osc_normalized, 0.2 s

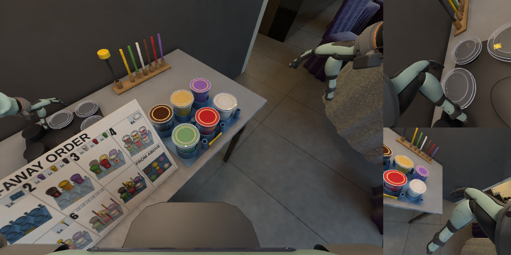R 419 -288 327, 0 0 -100, 97 25 0, 81, tips 9 -24 96, 19 102 98, 3 101 103. L 516 574 61, 0 0 -100, -100 10 0, 81, tips 13 22 97, 18 -101 97, 3 -101 98. Base. Head 0 52. Camera 108 0 584, 56 0 -83, 0 -100 0

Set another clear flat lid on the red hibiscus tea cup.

[0.000, 0.000, 0.000, 0.000, 0.000, 0.000, -1.00, 0.000, 0.000, 0.000, 0.000, 0.000, 0.000, 0.000, 0.000, 0.000, 0.002, 0.006, -0.110, 0.000, 0.000, 0.000, -1.00, 0.000, 0.000, 0.000, 0.000, 0.000, 0.000, 0.000, 0.000, 0.000, 0.000, 0.000, 0.000, 0.000, 0.000]
